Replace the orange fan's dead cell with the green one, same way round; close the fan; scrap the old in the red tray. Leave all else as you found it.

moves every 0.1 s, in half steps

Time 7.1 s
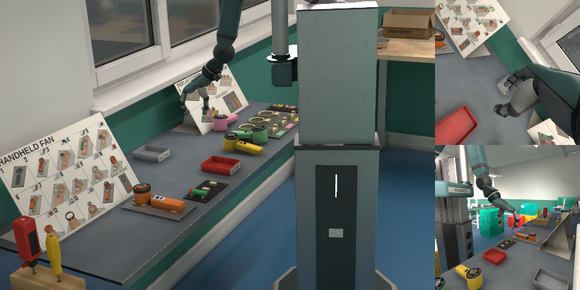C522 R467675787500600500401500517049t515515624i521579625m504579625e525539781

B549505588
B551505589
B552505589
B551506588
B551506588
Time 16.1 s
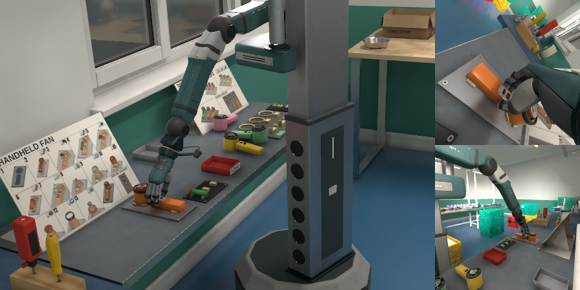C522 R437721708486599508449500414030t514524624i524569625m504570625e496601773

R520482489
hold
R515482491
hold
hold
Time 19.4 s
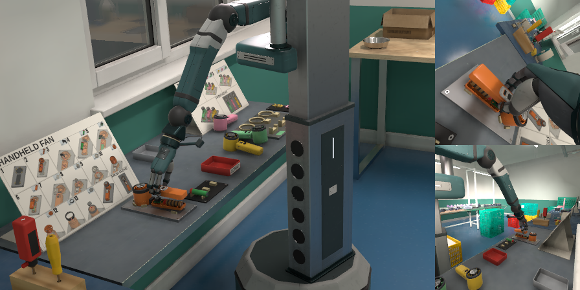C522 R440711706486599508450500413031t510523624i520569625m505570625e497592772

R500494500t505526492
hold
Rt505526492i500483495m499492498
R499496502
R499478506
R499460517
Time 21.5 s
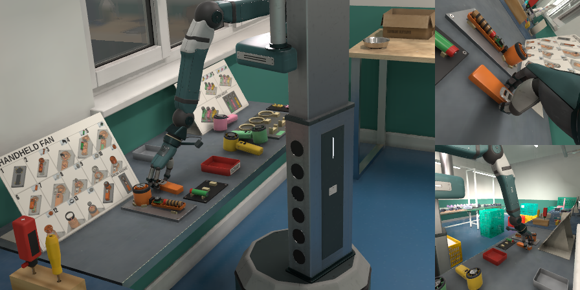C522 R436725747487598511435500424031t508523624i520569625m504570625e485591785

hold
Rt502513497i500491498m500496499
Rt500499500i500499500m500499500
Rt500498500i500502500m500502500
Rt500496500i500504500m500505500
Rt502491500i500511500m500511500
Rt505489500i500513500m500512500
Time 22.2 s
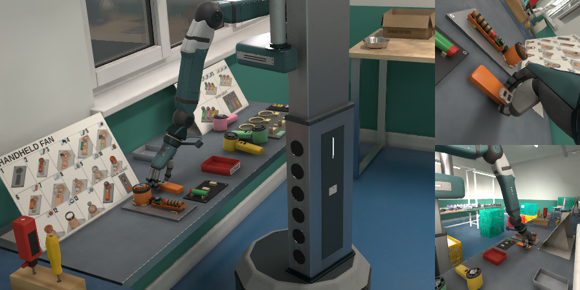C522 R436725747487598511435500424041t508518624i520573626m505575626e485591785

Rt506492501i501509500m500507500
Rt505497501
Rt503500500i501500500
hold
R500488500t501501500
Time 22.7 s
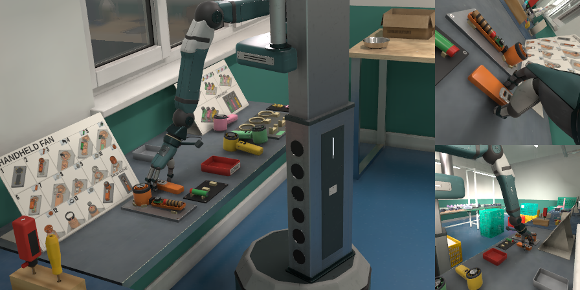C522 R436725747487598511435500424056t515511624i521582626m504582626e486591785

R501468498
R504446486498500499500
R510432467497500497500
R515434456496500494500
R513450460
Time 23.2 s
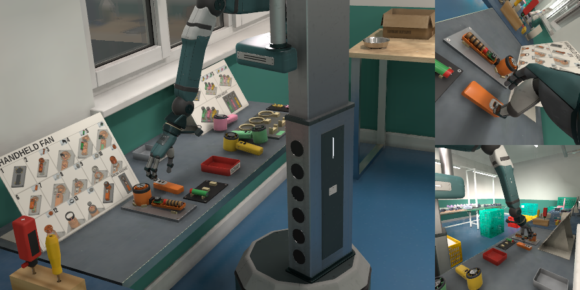C522 R437713742488599510435500424055t515512625i521582626m504582626e488579783

R509470474497500497500
hold
R502496496
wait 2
Rt500499500i500501500m500499499
Rt500494501i498507501m500488495
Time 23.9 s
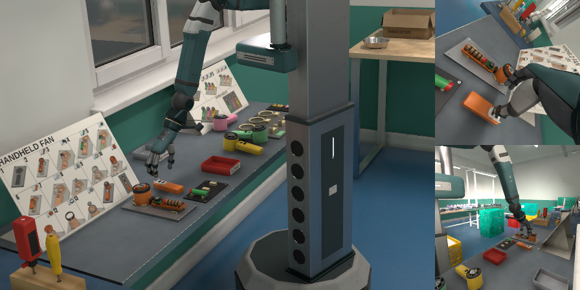C522 R439708737490599508435500424055t515512625i521582626m504582625e490576782

Rt500486500i496516500m500470480
Rt500480499i495520499m501465462
Rt500482498i495516497m502474459
Rt500488498i497509498
hold
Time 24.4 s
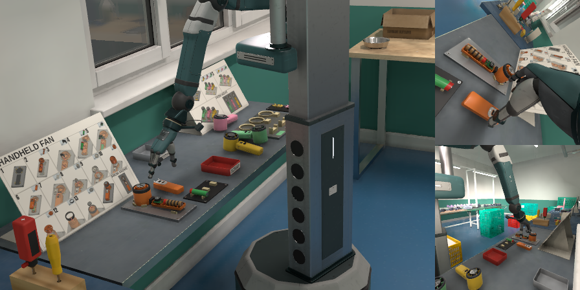C522 R439708737490599508435500424070t515489623i515604624m506544581e490576782

Rm500499494
Rm500500495
R504500491500498500500t500511501i500484500
R509498475499494502500i500483500
R514498454501490503500t500513500i500485496
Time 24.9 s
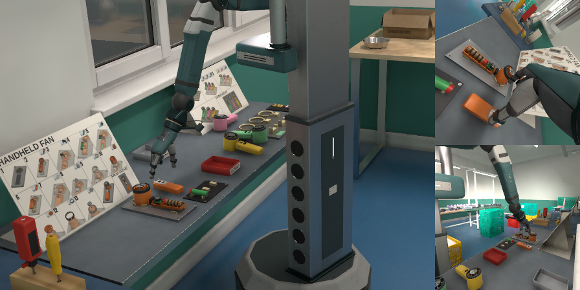C522 R439708735490599508436500423057t515496624i515592625m506543574e491576781

R521496433501484503500t500510496i501486483
R523498416500482504500t500511490i501488484
R524502410498482504500t501513483i501490488
R520512413498486504500t501510486i501491497
R513526420497490501500t501512491i501489500
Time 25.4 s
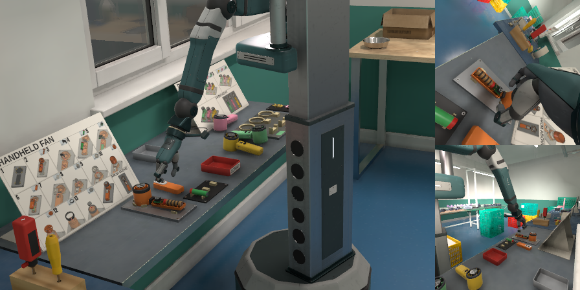C522 R444708717486599507447498415032t516513612i516576608m506543574e497583773

R505534434498494499500t501511497i501495500
R500532454t501510499i501495500
R500520476t499500499i500498499
Rt500501498i501494497m500500498
Rt500499500i500499500m500500501
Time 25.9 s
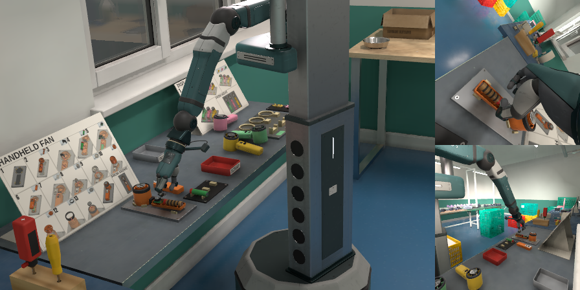C522 R444715704486599506450498413016t517524606i517566608m506543574e499594770

Rt501503500m500500501
R501500498t501503501m500500501
Rt500501500i500498500
Rt500506498i501493497m500500497
Rt500502500i500501500m500501500
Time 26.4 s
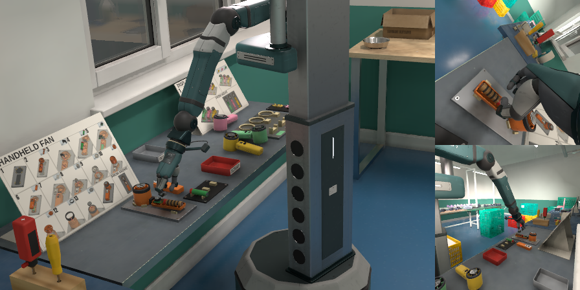C522 R444715704486599505450498413012t517527606i518563607m506543574e499594770

Ri500502500m500500501
hold
hold
R499516502499498502500
R500532504501498503500
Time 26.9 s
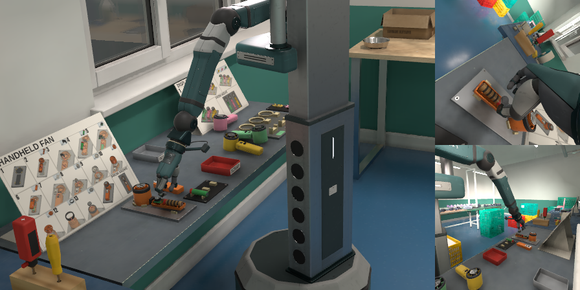C522 R444716704486599505451497413011t517528606i518565607m506543575e499595770

R500540504501498503500
R501536503501498503500
R503530503
R502522501
R500512500500500500500
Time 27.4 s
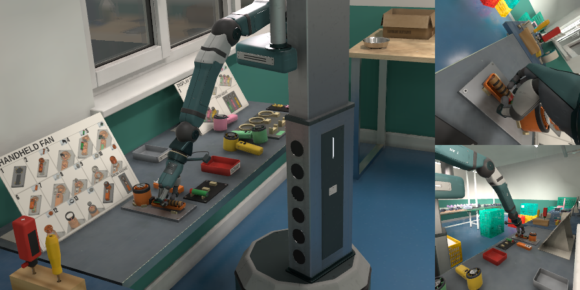C522 R444724705484599505452497412011t517528606i518565607m506543575e499604770

R502506501
hold
hold
Rt501504501i500496501
hold
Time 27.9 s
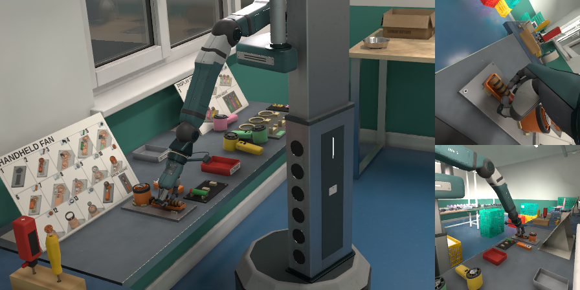C522 R444724704484599506452497412010t517529606i518565607m506543575e499604770

Ri500495501
Ri501495500
Rt501497500i501494499
Rt501502498i501495497m500500499
Rt502513494i503487492m500500497
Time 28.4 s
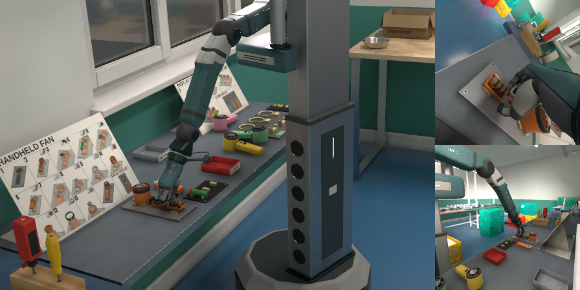C522 R444724704484599505452497412006t517530606i518559608m506543575e499604770

Rt503523488i504481486
R500504500498502499500t503524486i504478483m500500497
R499506497499504497500t502525485i502476482m500500497
R499506497t504525484m500500497
R500502500t504523485i504477484m500500497
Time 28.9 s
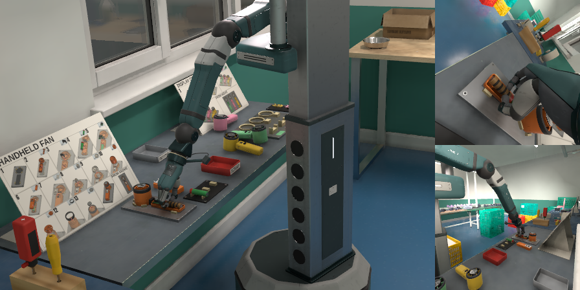C522 R444725704486599505450498413004t517532607i519560608m506543570e499605770

R500502500t504526482i505476482m500500497
R500504500t504524483i505477483m500500497
Rm500500497
R502504501t504526482i505476483m500500497
hold
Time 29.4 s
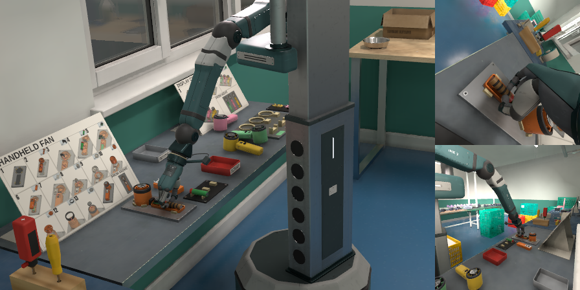C522 R444725704486599505451497413004t517532607i518560608m506543565e499606770

Rm500501498
R501506503
hold
hold
R502504501
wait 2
R504502500
hold
R507500499500500500500
R508496497
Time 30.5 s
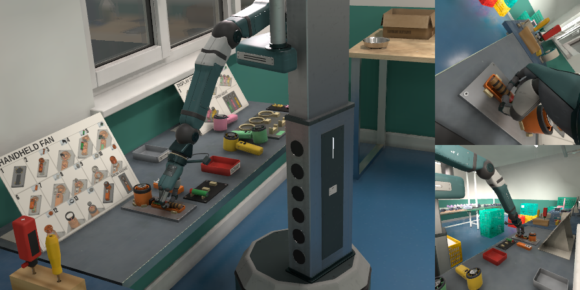C522 R445725704486599505450497413005t516532608i518560609m506544563e499605770

R511492496501500498500
R513488495
R513486495
R514486493t505525482i506475480m500501499
R514486493500498500500
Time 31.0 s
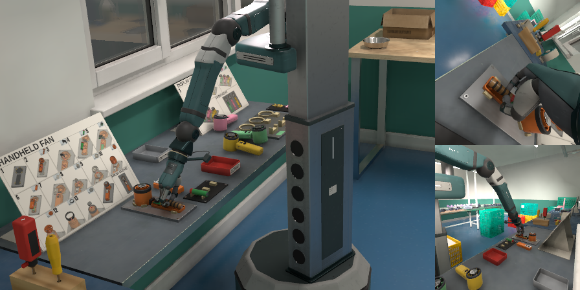C522 R446723703487599505450498413004t514534607i518561610m506545563e499603770

R509486495
R504486500
R504480502
R501470503500500500500
R502462501
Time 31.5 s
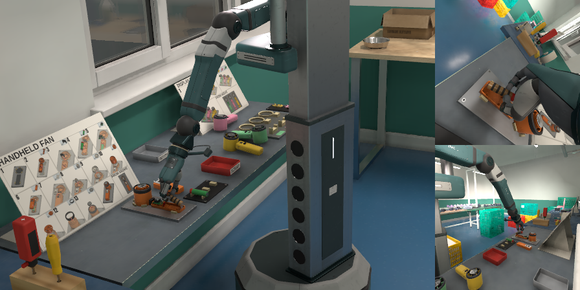C522 R446718703487599505450498413004t515534607i518560610m506545562e500598769

R499462502t505521486i505477483
R497474501t505517489i504480486m500500498
Rt504513492i503484489m500501498
Rt504511493i503486491m500500499
Rm500500501
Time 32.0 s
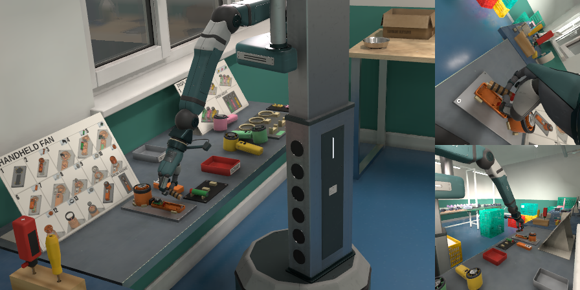C522 R446713703487599505450498413005t516533607i522560609m506546561e499592770

R502500505t502509495i500488493
R506496520501500503500t501507496i496490494
R508492543t501505497i496492495
R508490571501502503500t502505497i501493496
R511494594503504503500t501504497i501494497
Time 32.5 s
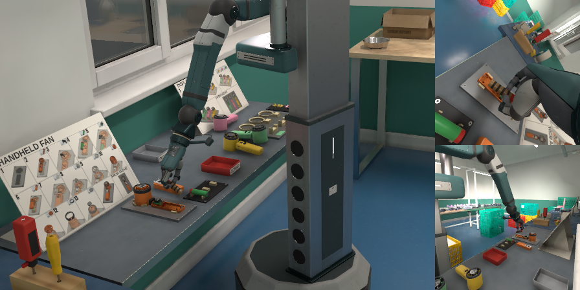C522 R447712714485599506449497414005t517532607i518560609m506546562e498586771

R512498603501508503500
R513504606500510500500
R510506607500512500500
R510508607500514500500t500505497i501493496
R510508607500514500500
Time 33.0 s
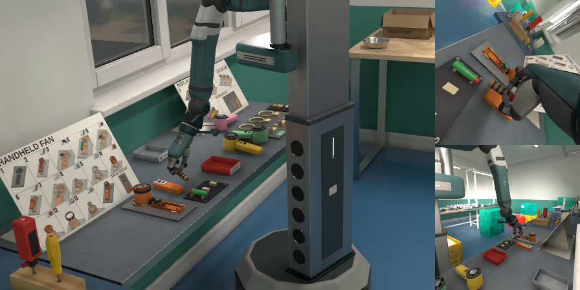C522 R451713742484598507441496420006t517532607i518560609m506546562e492577779

R509512604500514500500t500506497
R508530591500514500500
R506548570500512500500t500505497i501494497
R503554543t500502498i501496498m500499501
R500546515m500499502
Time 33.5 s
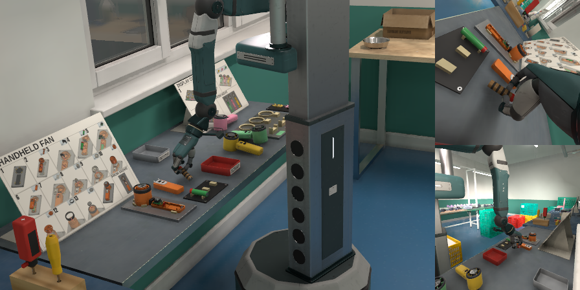C522 R453723759484598508433496426005t516532607i518560609m506545562e486583785

R498534504m500499503
R499524502m500499503
R499512502
hold
hold
R500500500t500501499i500497499m500500501
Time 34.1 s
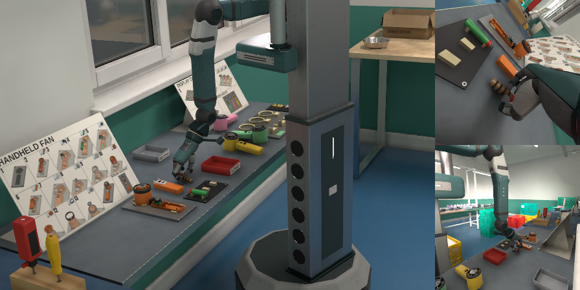C522 R453727760484598508433496426005t516532607i518560609m506544566e485588785

Ri500499500
Rt500499500i500501500m500500499
Rt500496501i500503500m500500499
Rt500494501i500505499
Rt500494500i499507499m500500504
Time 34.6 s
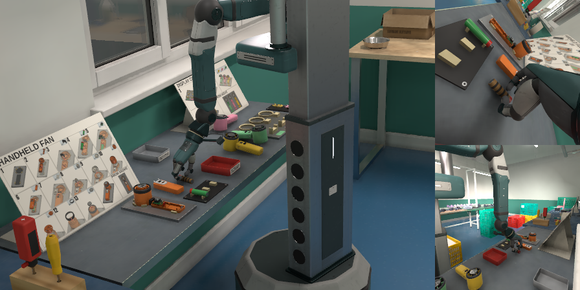C522 R453727760484598508433496426009t516529607i518563609m506544565e485588785

Rt500497499i499505499m500500506
Rt501499499m500500506
Rm500500505
hold
Rm500500502
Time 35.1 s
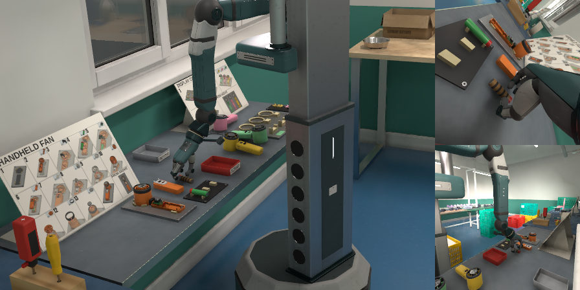C522 R453727760484598508433496426015t517526606i517568608m506544573e485588785

hold
Rm500500501
R500496500
R500476500
R504452495
R516446468501494498500
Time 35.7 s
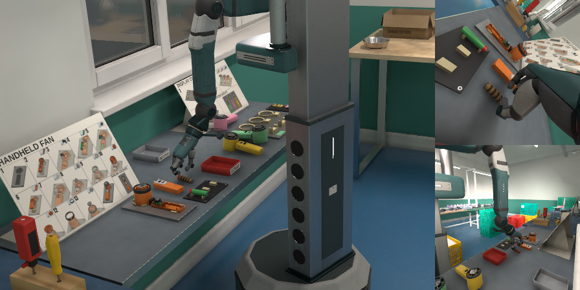C522 R453721759484598508434496425015t517526606i517568608m506543574e486583785

R527452438501486498500
R538468412499482497500
R546484400499480497500
R548494394500480496500
R544496399500482496500
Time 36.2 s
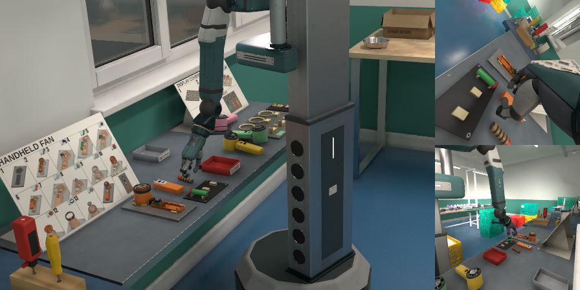C522 R463715735486599506447497415015t517526606i517568608m506543574e496577775

R536506422499486497500
R524516449498492499500
R512514477
R506506492
R503500497500500500500
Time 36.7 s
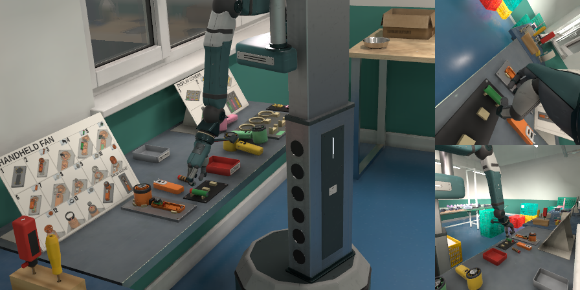C522 R467717725486599504452497413015t517526606i517568608m506543574e501581770

hold
hold
R500514500498502499500t500499500
R500528500499504497500
R499536502499504497500
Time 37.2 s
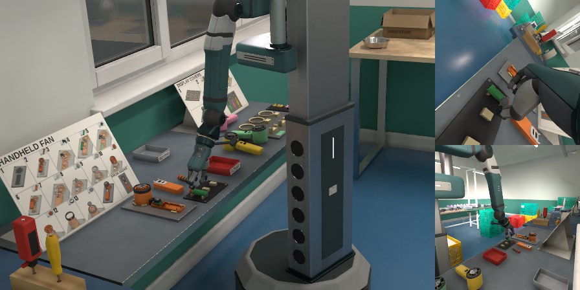C522 R468720725488599504450498413016t517525606i517568608m506543574e501584769

R499532502
R502528501498502499500
R502520501
R502512501
hold
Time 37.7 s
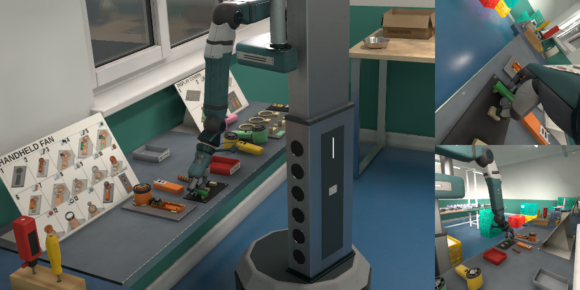C522 R468727725489599504449497414016t517525606i517568608m506543574e500590769

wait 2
Rt501505500i501495500
hold
Ri500495500
Ri501495500
Rt500502500i501495500
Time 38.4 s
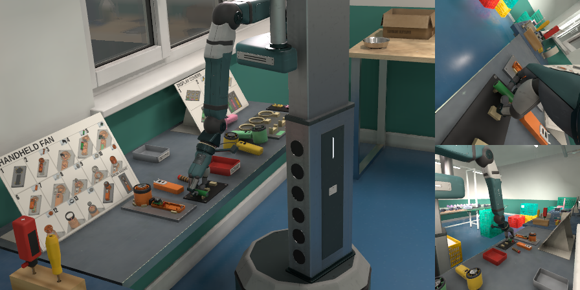C522 R468727725488599504449497414008t518530606i518563608m506543574e500590769

Rt499497500i501495500
Rt499499500i500498499
Rt500501499i500497498m500500498
Rt500505498i500495496m500500497
Ri501495497m500500497
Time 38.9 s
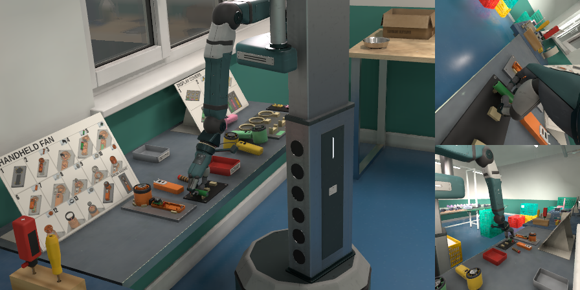C522 R468727725488599504449497414006t518531606i518560608m506544573e500590769

Rt500505498i501493497m500500497
Rm500500497
Rm500500497
Rm500500497
Rm500500497
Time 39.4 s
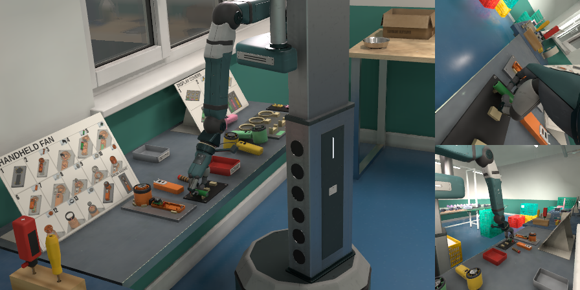C522 R468727725488599504449497414005t517532606i518561608m506544568e500590769

hold
Rt501503498m500500497
R499490502
R499468502
R490450489t500503498m500501498
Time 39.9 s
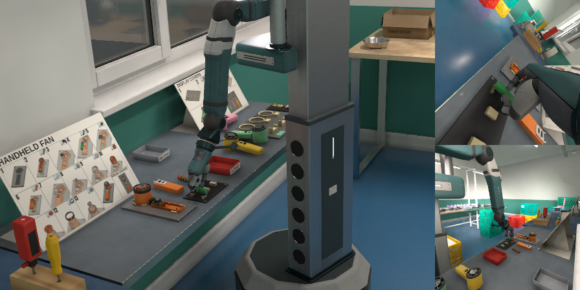C522 R468724726489599504449497414005t519532606i518561608m506544564e500587769

R474446469
R455460448502498501500
R441480431
R433494423
R431498422499500502500
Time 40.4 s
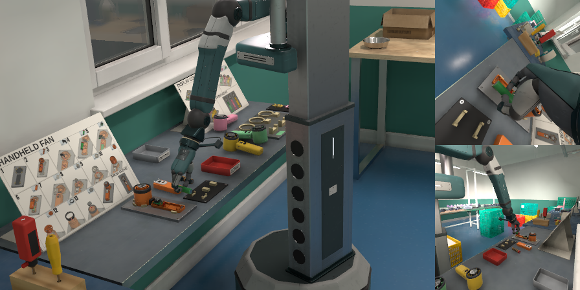C522 R454716709488599505450498414006t519532606i518560608m506545563e500587769

R445508437
R468522462499498502500
R486524483
hold
hold
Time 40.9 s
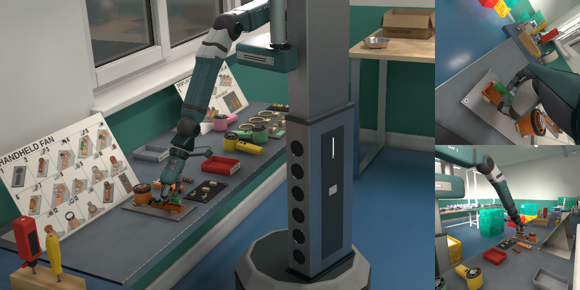C522 R447720702487599505451498413006t519532606i518560608m506545563e500599769

R501500503
hold
hold
hold
R500502500499498502500
R497506501501498503500
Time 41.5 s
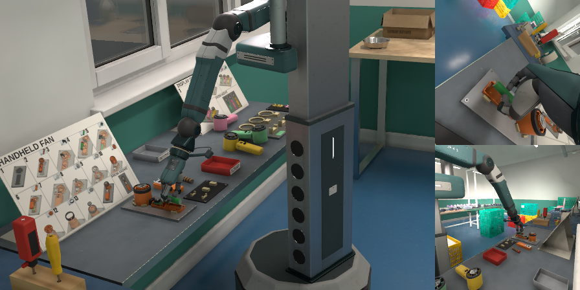C522 R447720702487599505451497413006t519532606i518560608m506545563e500599769

R497512501
R500512500
R502508501500500500500
R502504501
R503502497
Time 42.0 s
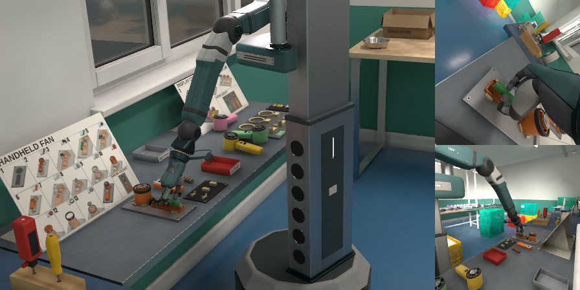C522 R447722702486599505452498413006t519532606i518560608m506545563e500601769

R506500496
R508500497
hold
R504502500500500500500
R503504499
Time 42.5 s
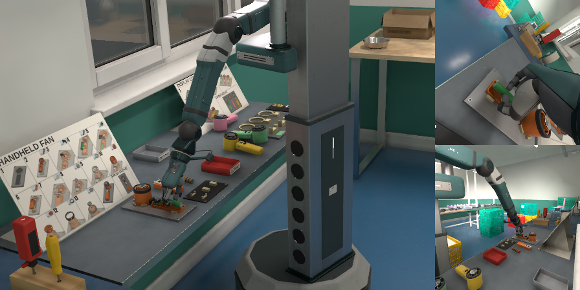C522 R448723702486599505452497413005t518532606i518561608m506545563e500602769

R502506501
R501508503
R499510502
R499512502t499503497
hold
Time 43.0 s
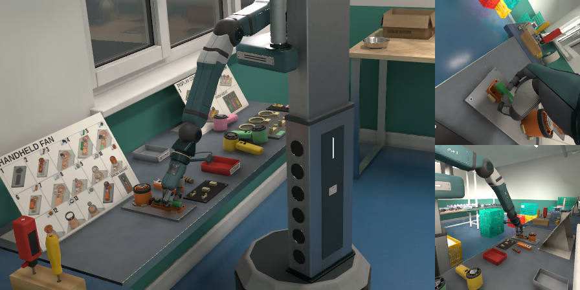C522 R448724702486599504452497413006t518532606i518561608m506545563e500603769

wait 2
Rt500502499i501496498
Rt500500501i500499500
Rt500498500i500502500
Rt500496500i500504500
hold
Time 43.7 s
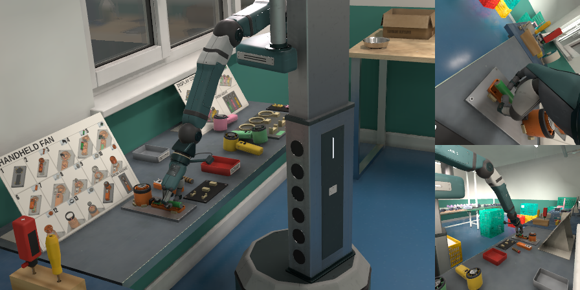C522 R448725702486599505452498413008t518530606i518562608m506545563e500604769

hold
R499496502t499500500m500499504
R497490501498502499500t500501500m500498507
R497484501m500499509
R499484502
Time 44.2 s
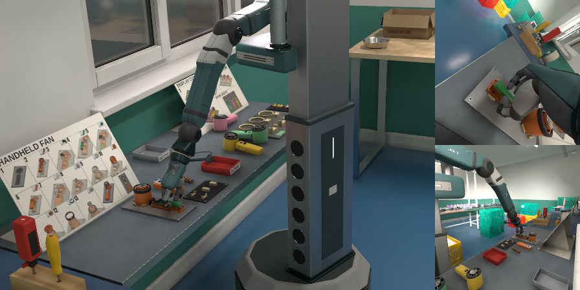C522 R447724702487599504451497413010t517529606i518565608m506543568e500602769

R500488500m500501505
R500494500
hold
hold
Rt500505500i500495500
hold
